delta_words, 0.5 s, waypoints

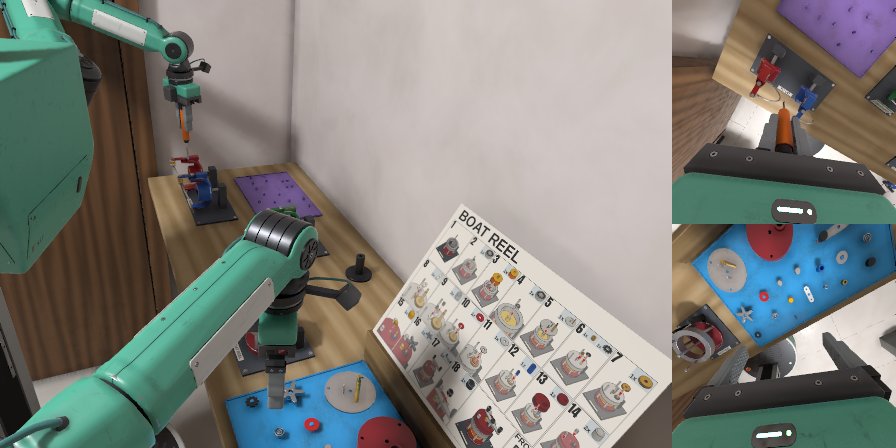R -43 537 506, 0 100 0, 6 0 -100, 110. L -383 488 1324, 1 100 2, 74 0 -68, 19. Base. Camera 1536, 4 50 86, 100 -8 0

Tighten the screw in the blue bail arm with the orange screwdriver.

R right 0 tipaway 0 L right 24 down 15 near 51 ccw 29 close 19 B500500500
